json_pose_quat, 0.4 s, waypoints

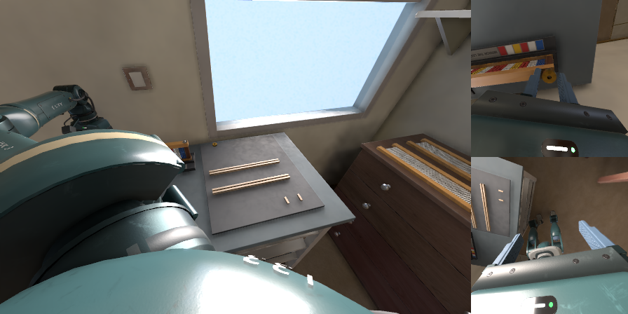R 390 -146 472, 0 0 -100, 0 -100 0, 110. L 44 780 149, -1 0 -100, -61 79 0, 34. Base. Head 47 42. Camera 86 61 546, 51 54 -67, 73 -68 0
{"right": {"position": [0.390, -0.146, 0.472], "rotation": [0.000, -1.000, 0.000, 0.000], "gripper": 0.110}, "left": {"position": [0.044, 0.780, 0.149], "rotation": [0.003, 0.322, -0.947, 0.000], "gripper": 0.034}, "base": [0.000, 0.000, 0.000], "head": [0.821, 0.734]}

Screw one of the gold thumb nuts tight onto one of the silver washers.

{"right": {"position": [0.390, -0.145, 0.473]}, "left": {"position": [0.045, 0.780, 0.149], "rotation": [0.004, 0.697, -0.717, -0.003]}}
